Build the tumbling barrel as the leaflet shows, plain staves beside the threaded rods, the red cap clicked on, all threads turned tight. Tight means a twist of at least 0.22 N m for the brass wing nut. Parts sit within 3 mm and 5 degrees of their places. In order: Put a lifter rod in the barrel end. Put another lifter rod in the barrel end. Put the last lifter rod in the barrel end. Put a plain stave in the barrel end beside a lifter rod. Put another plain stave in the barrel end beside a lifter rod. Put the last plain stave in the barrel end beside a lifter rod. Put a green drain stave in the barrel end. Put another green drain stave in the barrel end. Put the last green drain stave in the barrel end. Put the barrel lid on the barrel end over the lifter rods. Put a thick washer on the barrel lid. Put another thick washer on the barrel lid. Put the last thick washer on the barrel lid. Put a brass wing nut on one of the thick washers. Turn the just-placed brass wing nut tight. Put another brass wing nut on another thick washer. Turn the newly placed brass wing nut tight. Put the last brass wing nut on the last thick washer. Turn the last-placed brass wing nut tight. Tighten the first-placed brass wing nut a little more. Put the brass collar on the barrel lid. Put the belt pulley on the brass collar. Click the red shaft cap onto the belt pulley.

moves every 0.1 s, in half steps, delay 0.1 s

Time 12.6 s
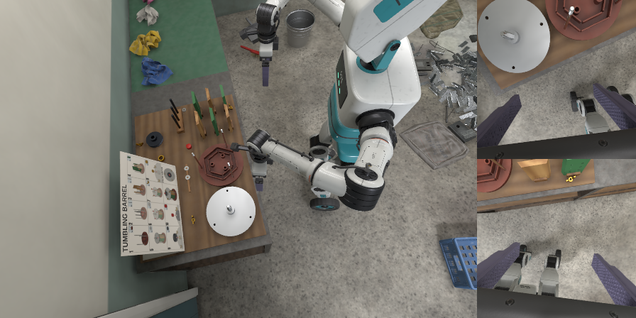C566 R511710443500600500509500600128e547659507 L501734336500600500508500600128e558646292

hold
B500500505
B500500516
B500500532
R500500498 L502500498 B500500546
R499500496 L501500496 B500500558
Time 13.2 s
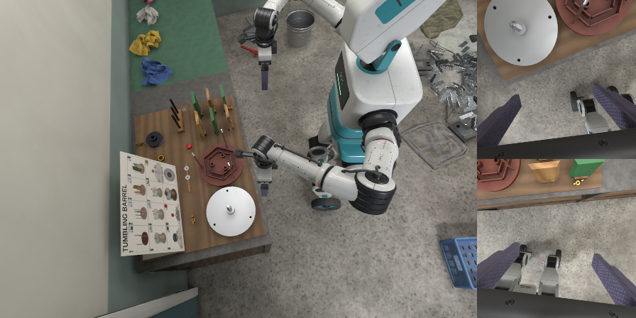C566 R508711436500600500502500600128e542659503 L506734328500600500501500600128e564646289

B500500565
B500500569
B500500568
B500500563
B500500555
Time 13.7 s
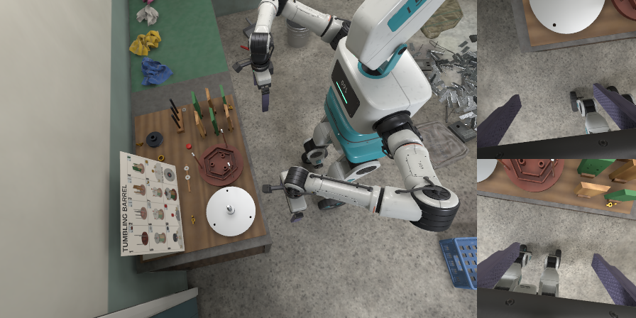C566 R504711408500600500477500597128e520659482 L528734303500600500476500597128e594646280

B500500544
B500500529
R500500502 L498500502 B500500513
R499500504 B503500508
L498500502 B509500516
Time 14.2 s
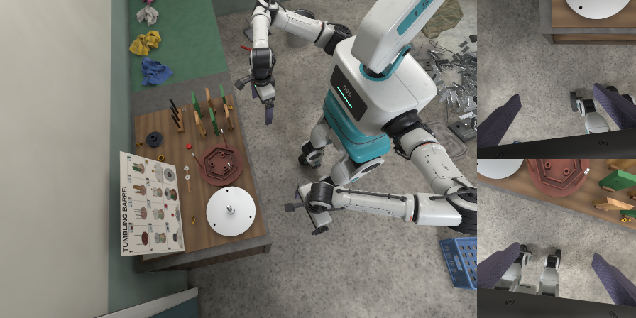C566 R504710395500600500465500594128e510659468 L541734294500600500464500593128e612646279

R500500498 B516500531
B522501545
L501502496 B528502557
R500500498 B532502565
B535502570
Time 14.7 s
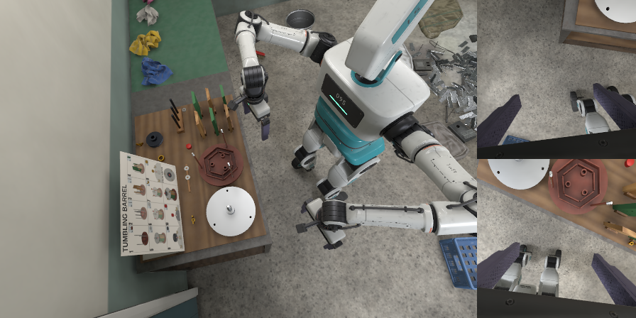C566 R496710370500600500449500586128e488659443 L550734277500600500448500585128e623646275

R500502498 B536502572
B535502571
B533502567
B529502560
B524502550
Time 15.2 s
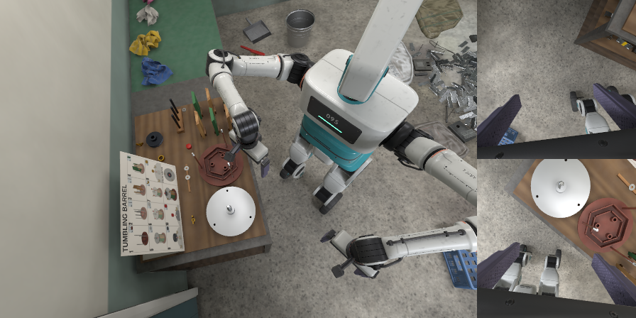C566 R492711331500600500428500570128e466659400 L569734256500600500428500569128e639646273

R500498502 B519501538
B512500525
L498498502 B505500511
R499500504 L496498503
hold
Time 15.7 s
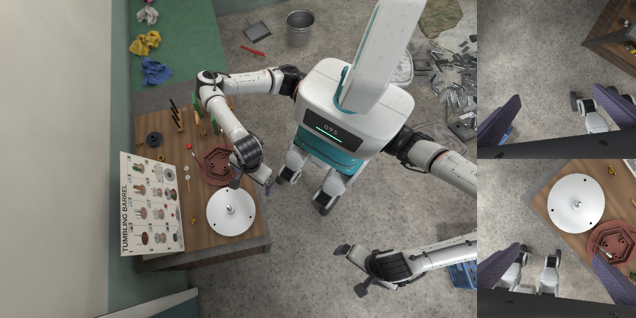C566 R493710320500600500423500564128e461659386 L576734250500600500422500563128e644646273

hold
hold
hold
hold
R481506519500510500495
R460514541500520500488
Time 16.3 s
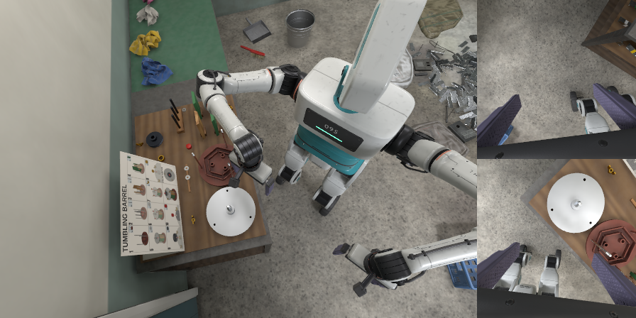C566 R493711320500600500423500564128e461659386 L575734250500600500422500563128e644646273

R443520558500528500500
R434522568500532500481
R431522570500534500500
R431524570502534500474e486522587
R429524571502534500500
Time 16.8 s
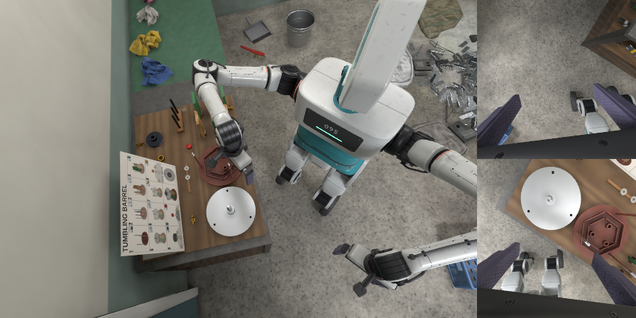C566 R476716337500600499445501583124e454666410 L575734250500600500422500563128e644646273

R431522570500534500481
R431524570500534500500
R429524571502534502493
R429522571502534502500
R431522570502534500493
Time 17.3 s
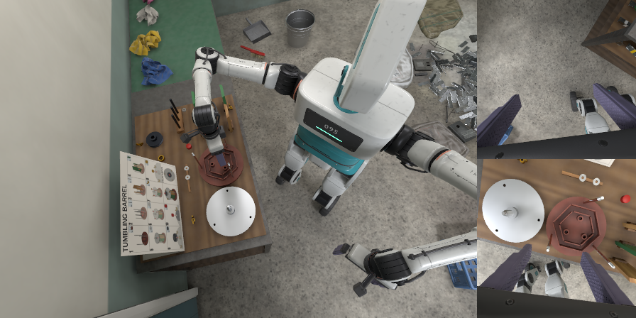C566 R459722355500600499472501596087e455673428 L575734250500600500422500563128e644646273

R431524572500534500500
R431524572500534502493
R431524570502534502500
R428522569502534502492
R429522571500534500500
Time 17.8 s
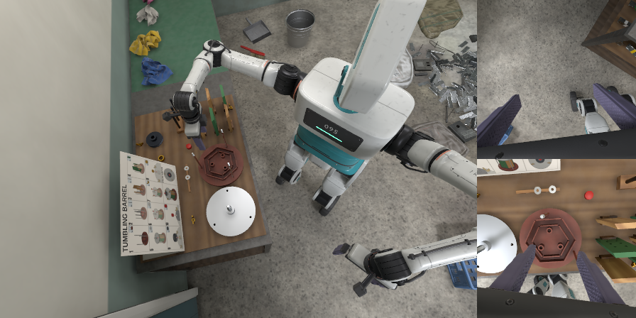C566 R438729377500600500507500600065e460682447 L575734250500600500422500563128e644646273

R431524570500534500493
R431524570500534502500
R431522570502534502493
R431522570500536502500
R429524571500534502493
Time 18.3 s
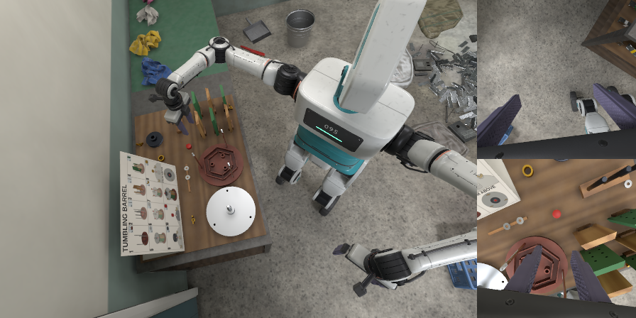C566 R418736397501600500539500592051e464686454 L575734250500600500422500563128e644646273

R429524571500534502500
R430522568500534502493
R430522568502534502500
R432524566502532502497
R448530551500526502500
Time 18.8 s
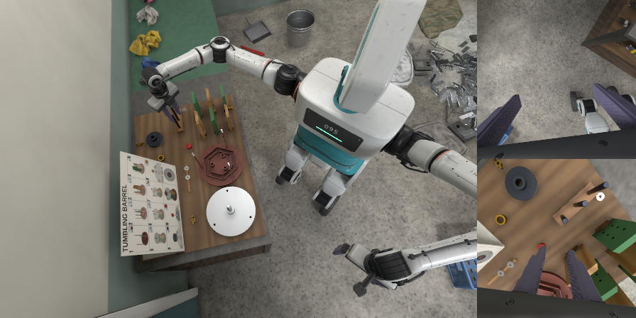C566 R401742414501600500565500576037e464686453 L575734250500600500422500563128e644646273

R465530532500516502500e494494491 Le502500500
R482518515500508502500
hold
R500502498
hold
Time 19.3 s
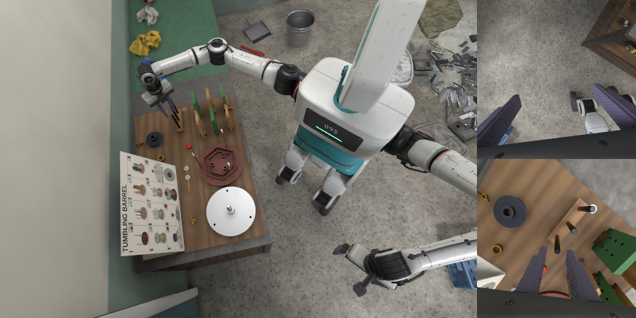C566 R393747423501600500575500566034e462685451 L575734250500600500422500563128e644646273

hold
hold
R502518502
R504536501502498502500
R502548502
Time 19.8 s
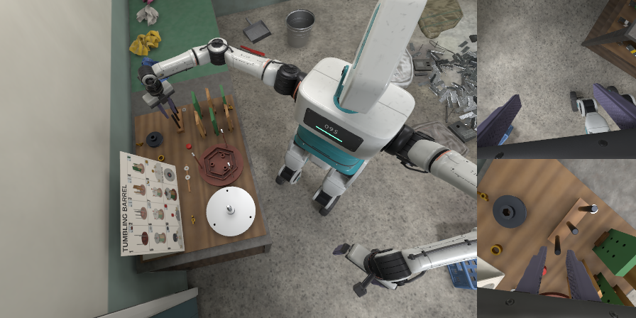C566 R393751423500600501574500567034e463686452 L575734250500600500422500563128e644646273

R500550502500500500500
R500542502
R500528500
R500514500
hold
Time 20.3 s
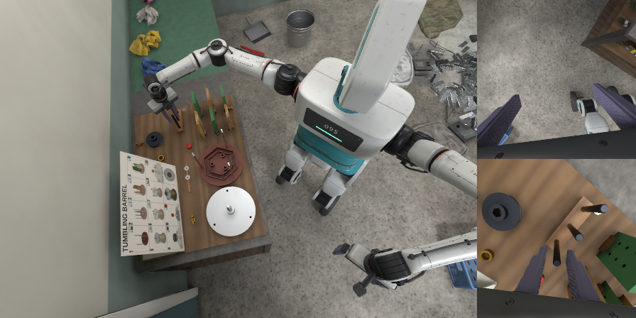C566 R393761423500600501574500567034e463687452 L575734250500600500422500563128e644646273

hold
R500500500500500500466
hold
hold
hold
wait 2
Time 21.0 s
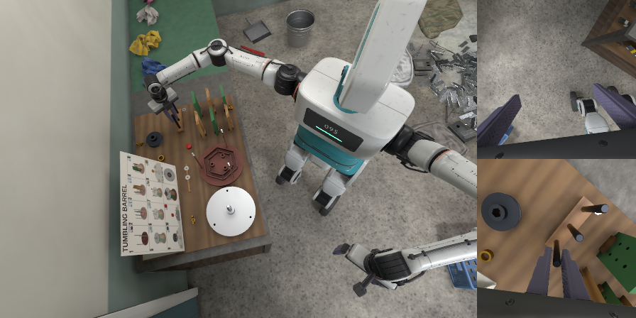C566 R393761423500600501574500567011e463687452 L575734250500600500422500563128e644646273

R500496500
R500476500
R502452498
R507440491
R517440481
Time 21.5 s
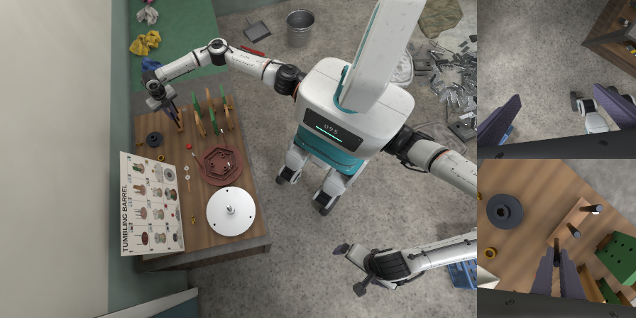C566 R394754423499600501574500567011e463687452 L575734250500600500422500563128e644646273

R537460455
R556482434
R566494422
R568498422
R568500420
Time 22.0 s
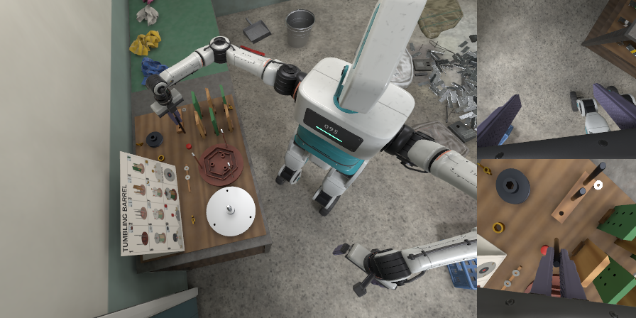C566 R406747407499600501574500567011e465686454 L575734250500600500422500563128e644646273

R568500420
R568500420
R568500422
R568500422e485488470
R566500422e484484464
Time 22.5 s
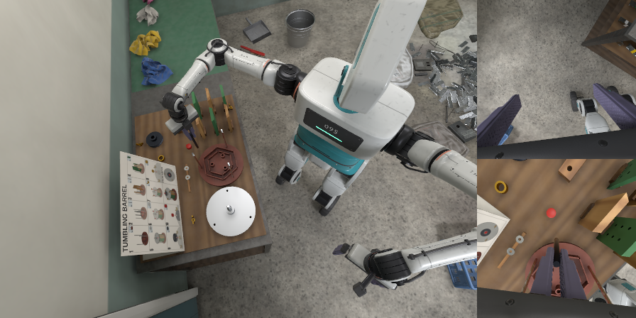C566 R427747383499600501574500567011e461685449 L575734250500600500422500563128e644646273

R566500422e481484461
R563502427
R546512446
R529522467
R514516486
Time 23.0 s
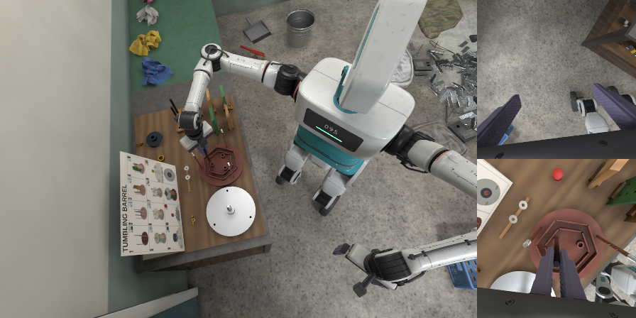C566 R441750367499600501574500567011e457682439 L575734250500600500422500563128e644646273

hold
R500500500
hold
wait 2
R500500502
R500502502
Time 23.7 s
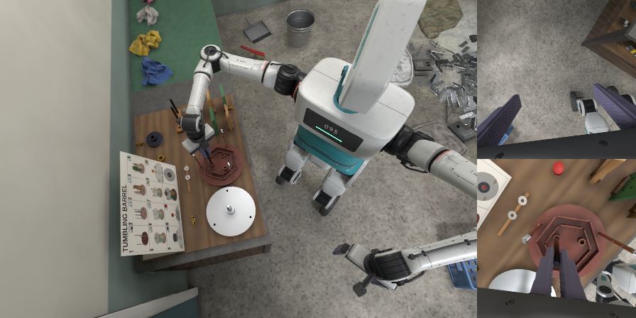C566 R441750366500600501574500567011e457683439 L575734250500600500422500563128e644646273

R500506502
R500508502
R500510502
R500510500
R500510500
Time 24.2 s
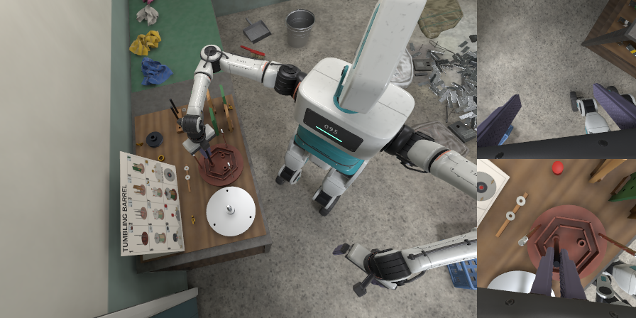C566 R441753367500600501574500567011e457683440 L575734250500600500422500563128e644646273

R500510500
R500510500
R500510500
R500510500
R500510500
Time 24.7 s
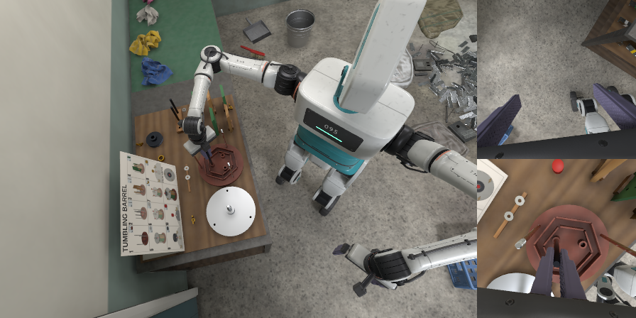C566 R441756367500600501574500567011e457684440 L575734250500600500422500563128e644646273

R500510500
R500506500
hold
hold
R500500500500500500511
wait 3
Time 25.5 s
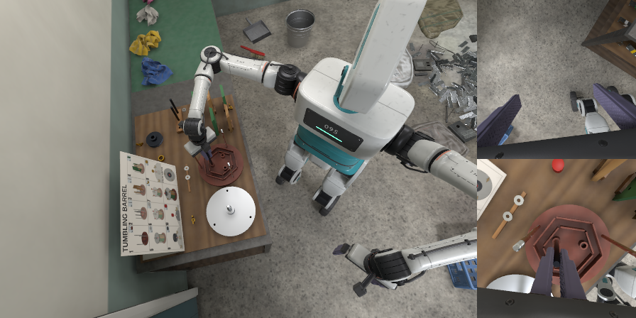C566 R441757367500600501574500567011e457684439 L575734250500600500422500563128e644646273

hold
hold
R500488500
R500464500
R500442500
